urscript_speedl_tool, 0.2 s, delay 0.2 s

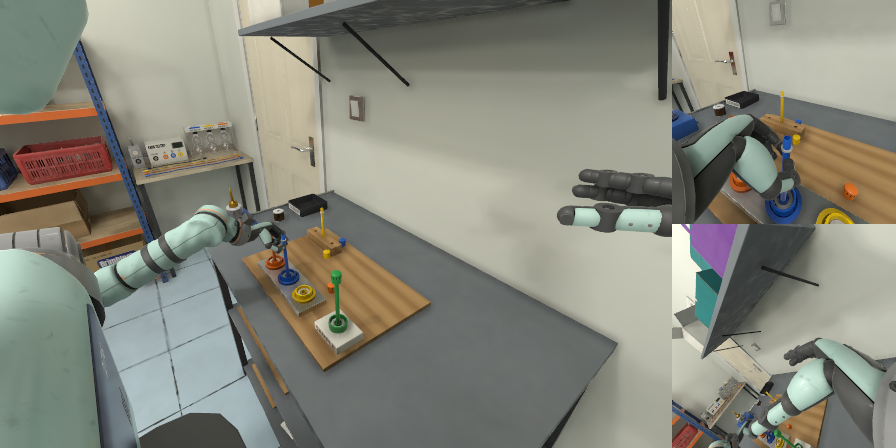R 186 96 210, -74 5 67, 67 6 74, 81, tips 13 -10 103, 18 89 104, 3 90 105. L -141 418 657, 72 69 -7, -10 1 -99, 0, tips 14 -27 90, 16 -45 91, 6 -34 61. Base. Camera 548, -2 48 88, 100 3 0

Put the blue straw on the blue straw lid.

speedl(in_tool([0.000, 0.000, 0.000, 0.00, 0.00, 0.00]), a=5) # right
rq_move(0) # right
set_thumb([0.000, 0.000, 0.000]) # right
set_index([0.000, 0.000, 0.000]) # right
set_middle([0.000, 0.000, 0.000]) # right
speedl(in_tool([0.004, -0.002, -0.005, 0.00, 0.00, 0.00]), a=5) # left
rq_move(250) # left
set_thumb([-0.001, 0.017, 0.005]) # left
set_index([0.000, -0.013, 0.001]) # left
set_middle([0.000, 0.000, 0.000]) # left
set_base([0.000, 0.000, 0.00])
